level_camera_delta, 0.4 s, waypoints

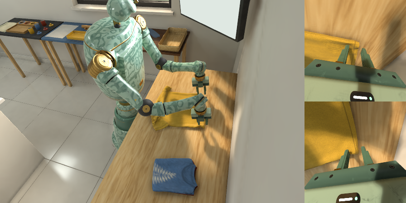R 228 975 760, 19 98 6, 96 -18 -19, 36. L 268 979 1032, 14 98 -13, 97 -16 -17, 36. Base. Camera 1015, -6 71 70, 100 9 0

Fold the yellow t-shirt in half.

R505519498502499512503 L504519497501501512503 B500500500
